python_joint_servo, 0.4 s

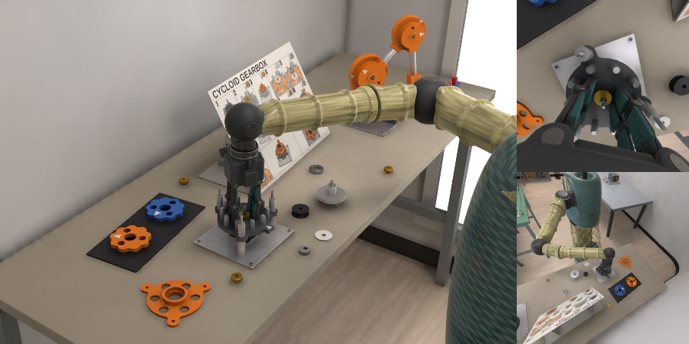R joints 80 37 99 101 82 94 97, 751 -93 932, 1 0 -100, -55 -83 -1, 35. Torso joints 660. Base. Camera -121 1034 1888, 51 -69 -51, -80 -60 1
arm.servo_j([1.390, 0.645, 1.724, 1.764, 1.433, 1.633, 1.687])
arm.gripper.move(0.035)
torso.move(0.660)
base.move(0.000, 0.000, 0.000)

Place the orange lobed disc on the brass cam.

arm.servo_j([1.400, 0.645, 1.727, 1.767, 1.443, 1.641, 1.686])
